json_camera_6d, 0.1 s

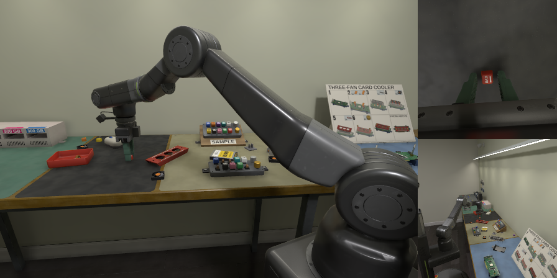R -301 63 781, -1 95 31, -9 -31 95, 34. Base. Camera 323, 1 -95 -31
{"arm": {"position": [-0.301, 0.063, 0.781], "rotation": [-0.996, 0.016, -0.089, -0.090, -0.314, 0.945], "gripper": 0.034}, "base": [0.000, 0.000, 0.000]}

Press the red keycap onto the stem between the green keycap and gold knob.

{"arm": {"position": [-0.302, 0.062, 0.781], "rotation": [-0.996, 0.016, -0.090, -0.090, -0.314, 0.945], "gripper": 0.012}, "base": [0.000, 0.000, 0.000]}
